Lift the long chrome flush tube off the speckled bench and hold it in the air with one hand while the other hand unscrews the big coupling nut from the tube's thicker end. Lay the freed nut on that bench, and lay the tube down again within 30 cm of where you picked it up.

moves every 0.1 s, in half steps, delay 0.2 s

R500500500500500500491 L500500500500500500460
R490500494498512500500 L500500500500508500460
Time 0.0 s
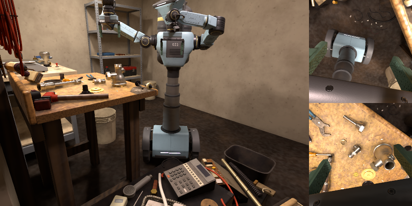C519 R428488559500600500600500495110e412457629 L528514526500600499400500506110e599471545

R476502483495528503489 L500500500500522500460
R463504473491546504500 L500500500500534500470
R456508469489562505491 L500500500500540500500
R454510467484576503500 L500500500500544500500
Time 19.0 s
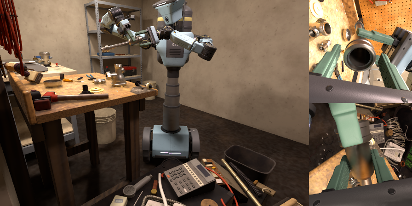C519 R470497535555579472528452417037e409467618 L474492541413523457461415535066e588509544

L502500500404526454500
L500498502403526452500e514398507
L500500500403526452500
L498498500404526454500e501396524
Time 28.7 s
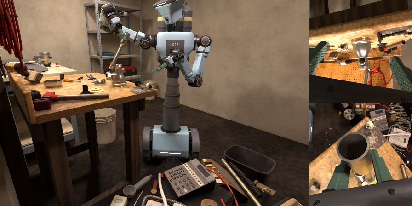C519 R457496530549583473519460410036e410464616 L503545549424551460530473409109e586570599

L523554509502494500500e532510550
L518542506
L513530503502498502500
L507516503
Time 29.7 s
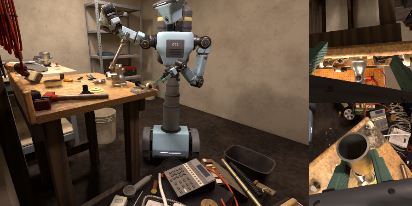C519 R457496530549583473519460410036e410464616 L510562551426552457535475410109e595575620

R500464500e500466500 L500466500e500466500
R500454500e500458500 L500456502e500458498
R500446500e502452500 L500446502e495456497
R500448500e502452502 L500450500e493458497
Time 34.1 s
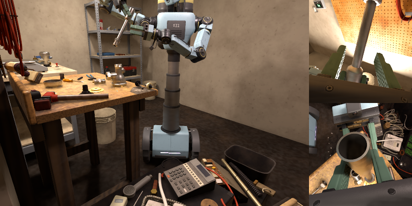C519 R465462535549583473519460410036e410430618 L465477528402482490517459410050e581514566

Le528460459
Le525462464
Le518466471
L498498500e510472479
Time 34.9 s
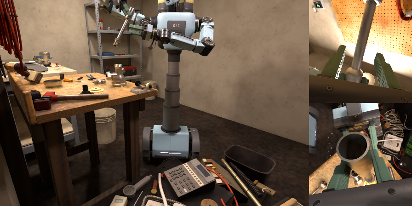C519 R465462535549583473519460410036e410430618 L461475528402482490517459411050e584501555

L456492495e449492517
L469494497
L483496498
hold
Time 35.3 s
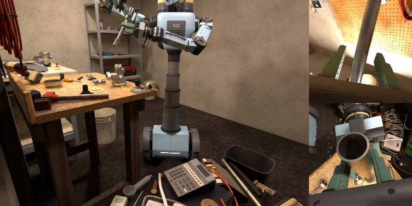C519 R465462535549583473519460410036e410430618 L451474527402481491517458411050e575500558

hold
L502500500500500500460
L500500502500500500460
L500500500500500500460
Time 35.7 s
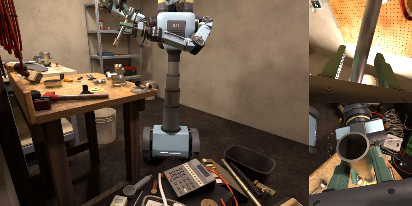C519 R465462535549583473519460410036e410430618 L450473526402481490517458411049e572500559

L500500500500500500472
hold
hold
hold
hold
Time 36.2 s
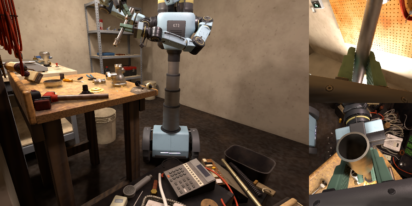C519 R465462535549583473519460410036e410430618 L450473527402481490517458411019e572500559

R500500500500500500518
hold
hold
hold
R497492503
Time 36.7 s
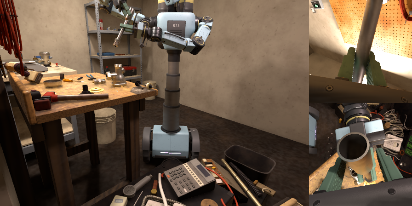C519 R465462535549583473519460410054e410430618 L450474526402482490517458411019e572500559

R488478509
R478462513
R471450517
R471450517500500500491 L507498503494500499500
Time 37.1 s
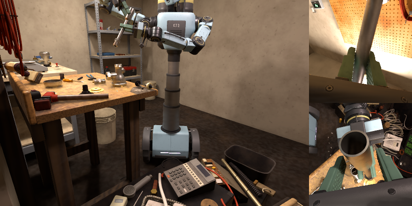C519 R463459536549583473518460410054e410430619 L450474526402482490517458411019e572500559

R478460513 L524502505485500495500
R488476509 L543510509474500491500
R495490503 L558520512461500488500
L565532514447502483500
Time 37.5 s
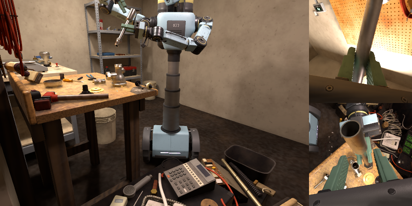C519 R457449539549583473518460410045e410429622 L455475528402484492515448416019e579499556

R500500500 L567546514434506480500
L565558516426510481500
L563570517422512482500e556534512
L559574516422514482500
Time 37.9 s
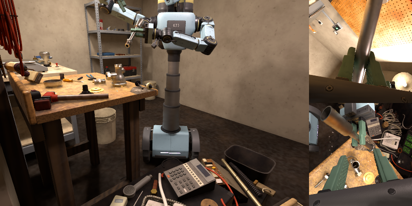C519 R457449539549583473519460410045e410429622 L469485531400496500503414449019e594502554

L556578512421516485500
L554582513421520487500
L552586513424524488500
L550588512424526490500
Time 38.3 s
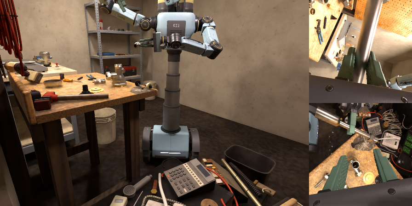C519 R457449539549583473519460410045e410429622 L480499533401509508490400499019e602507556

L549592510425528492500
L550594512425532494500e526514515
L550596512425534496500e523512513
L550598512428536497500
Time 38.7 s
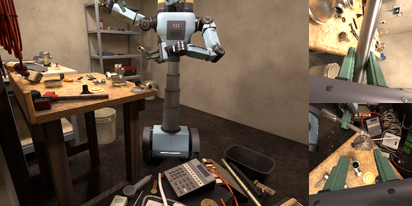C519 R457449539549583473519460410045e410429622 L491519536405525518489417555019e608513561

L552602511430540497500
L554604511431544501500
L556608512431546503500
L556608512435546504500
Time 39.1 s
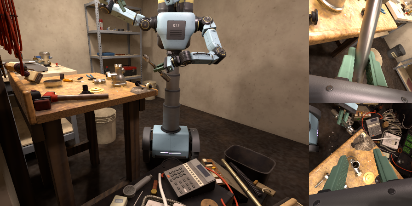C519 R457449539549583473518460410045e410429622 L504544539413541529514464592019e613517566

L556606510442544505500
L554598511448542505500e504510509
L551586509458538505500e504506507
L546574506466530505500e500508508
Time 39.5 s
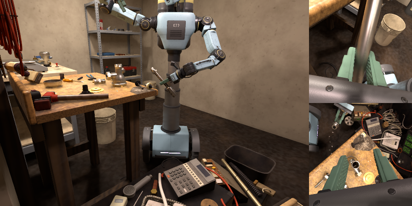C519 R457449539549583473518460410045e410429622 L516567542423553535545507589019e614521570

L537560508474524504500
L530548508482518502500
L524534505488512503500
L517522502492508502500
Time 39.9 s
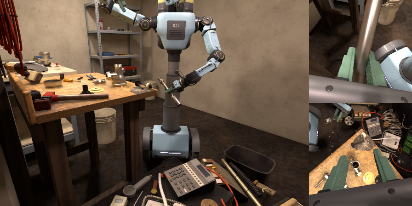C519 R457448539549583473519460410045e410429622 L525581543429559538561525575019e613522571

L508510500496504501500
hold
hold
hold
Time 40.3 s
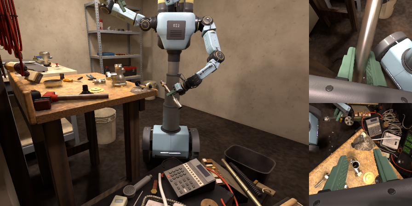C519 R457449539549583473519460410045e410429622 L527585543430559539564528572019e613523572

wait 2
R502502500
R503512497501502494500
R506524490503504485500
R511538485503508475500 L500498500
R515550482503512467500e485544505
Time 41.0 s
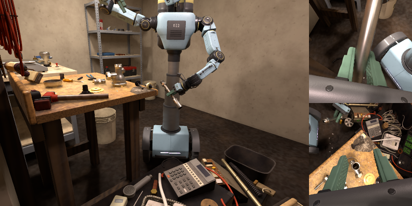C519 R458450539551581473516460410045e409430622 L527584543430559539563528572019e613523572

R520558481504514460500e483552508
R524566478506518454500e483562508
R525576476511526446500e484576510
R527582476514532442500e485584518
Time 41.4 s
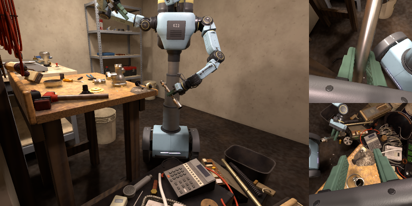C519 R462464534571563469493462408045e405443623 L527584543430559539563528572019e613523572

R528588477517536439500
R528592479521540436500
R527602484529546434500
R526610490535550435500
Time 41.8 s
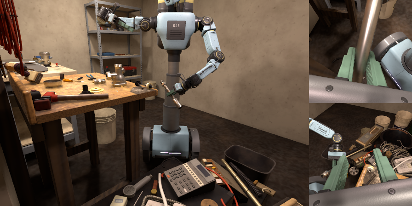C519 R468483529583533454456487411045e403462626 L527584543430559539563528572019e613523572

R529616500540552438500
R533624511546554441500e527602541
R538630524552552446500e534590542
R545632537557548451500
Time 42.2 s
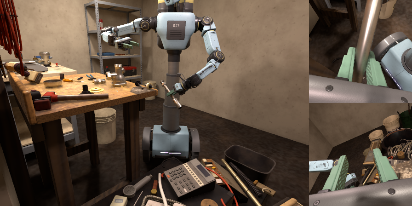C519 R473505528573514433433532433045e406480632 L527584543430559539563528572019e613523572

R554628552560542454500
R566620565561538460500
R574606574560530464500e548562541
R577590579557524469500
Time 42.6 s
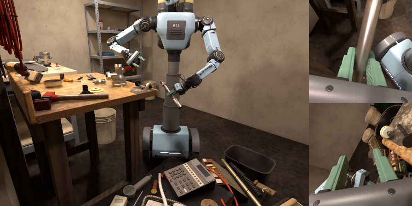C519 R484534538553524419438576482045e414499642 L527584543430559539563528572019e613523572

R577574581552518474500
R572554576545512480500
R566540567539508483500e536528523
R553528554532504487500e531522518
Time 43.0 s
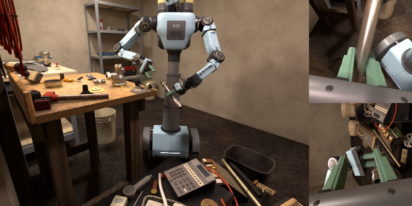C519 R502553558547548426458586529045e427513652 L527584543430559539563528572019e613523572

R540518540522502489500e521514512
R524510525513502493500
hold
hold
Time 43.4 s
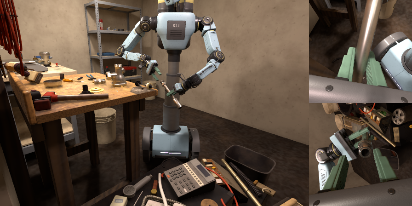C519 R511558567549557434466582545045e432516655 L527584543430559539563528572019e613523572

hold
R500500500
hold
R508514492502500502500
R518528480505500503500
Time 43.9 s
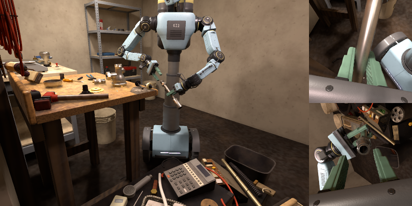C519 R511558567549557434466582546045e433517656 L527584543430559539563528572019e613523572

R524534470
R524534468502498502500
R521528473502498502500
R516520478
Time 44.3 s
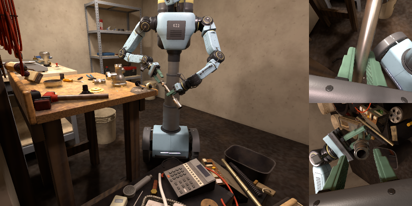C519 R515563563548559435465581547045e436522652 L527584543430559539563528572019e613523572

R510510488
hold
hold
hold
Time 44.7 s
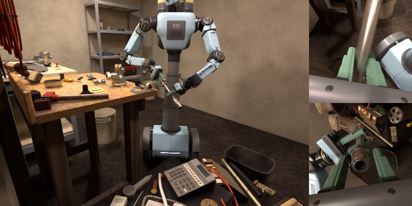C519 R518567559548560436464580548045e440526647 L527584543430559539563528572019e613523572

hold
R500500500500500500460
R500502500500500500460
R498502500500500500463
hold
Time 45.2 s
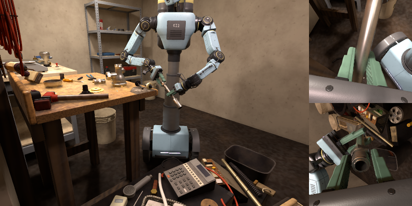C519 R518567559548560436464580548029e440526647 L527584543430559539563528572019e613523572

hold
hold
L500498500500500500522
hold
R502500500
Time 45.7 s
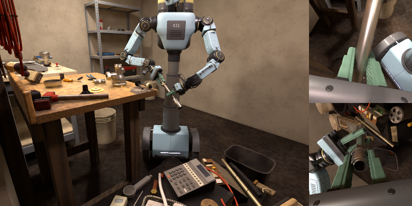C519 R518567559549560436464580548027e440526647 L527584543430559539563528572019e613523572

hold
hold
hold
L515490493500500500508
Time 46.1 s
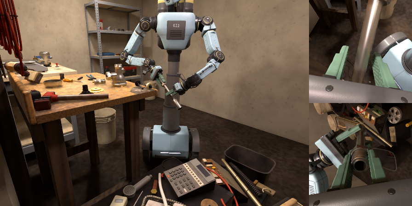C519 R518568559548561437464579549027e440526646 L527584543430559539563528572041e613523572

L529476483500500500518
L544464476
R498500500500502500500 L551460472502500498507
R491514506502504500500 L550472475505492485500
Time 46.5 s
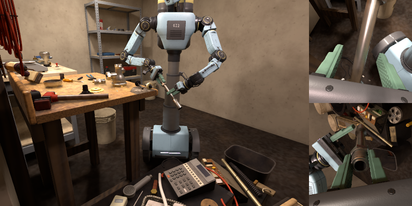C519 R518568559548561437464579549027e440526646 L531581541430559539563528572059e616522572

R482530510508508500500 L543494480508482472508
R473548508515516501500 L541522489511474459500e526478486
R470556503519522502500 L541546493513466448507
R469560497521524502500 L544570496512456442500
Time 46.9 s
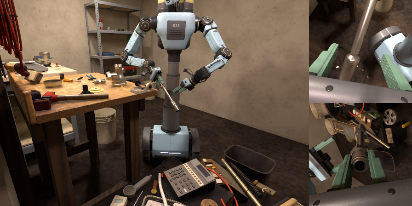C519 R515574560543566438466575556027e442527649 L542578536438570535558511581074e626516569

R468558493521526504500 L546586502511450438507
R469556488521528504500 L544594505506446441500
R473556488521528504500e547524498 L540592504501448449507
R472554484519528504500 L536584506499454457500
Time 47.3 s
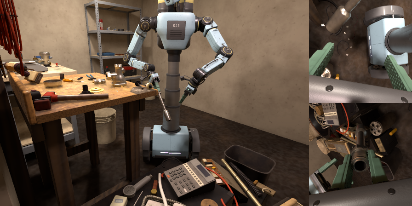C519 R508586559530576442475565572027e446529649 L551593536460588525530487595088e626516568

R472554484517530504500 L534574505496460464507
R469556482515530505500 L529564504496470472500
R470558484515528505500 L523550503495476479507
R472554484513524505500 L519538504495482485500
